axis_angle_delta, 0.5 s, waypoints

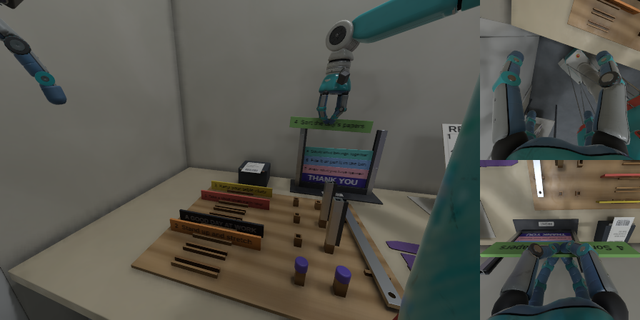R 315 -640 274, 2 0 -100, 95 -31 2, 6, tips 0 -9 123, 9 0 122, 0 10 123, -11 0 122. L 418 6 325, 0 0 -100, 0 -100 0, 126, tips 0 73 123, 73 0 123, 0 -73 123, -73 0 123. Base. Head -46 17. Camera 141 -67 311, 67 -68 -30, -72 -70 0

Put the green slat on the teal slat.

right position: -1.3 -9.7 1.8; rotation: -0.55 -0.83 0.08 0.6; gripper: 0.0; thumb: 0.0 1.3 -0.8; index: -1.7 0.0 -1.1; middle: 0.0 -2.0 -1.3; ring: 1.8 0.0 -1.0
left position: 0.0 0.0 0.0
base: 0.0 0.0 0.0
